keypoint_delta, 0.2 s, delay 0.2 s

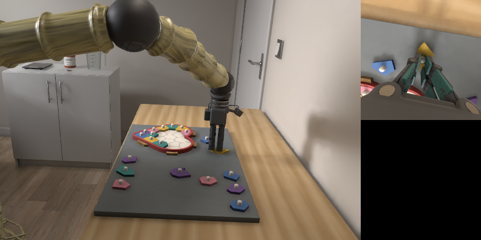R 150 466 1078, -1 100 0, -15 0 -99, 12. Base. Camera 1310, 1 33 94, 100 -4 0

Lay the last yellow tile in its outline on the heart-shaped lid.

R499487499499500489502500512 B500500500
